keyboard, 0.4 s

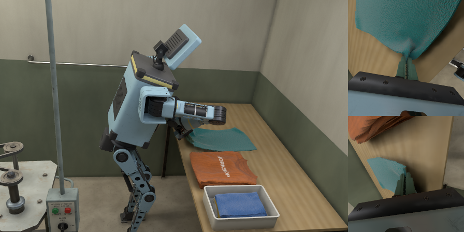R 233 1115 1752, 63 76 15, -75 64 -16, 3. L 215 1116 1953, 55 83 8, -76 54 -37, 4. Base. Camera 1981, 5 47 88, 99 -11 0

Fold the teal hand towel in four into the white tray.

R> a10 f9 s2 j1 x1 L> a9 f10 s2 j1 x4
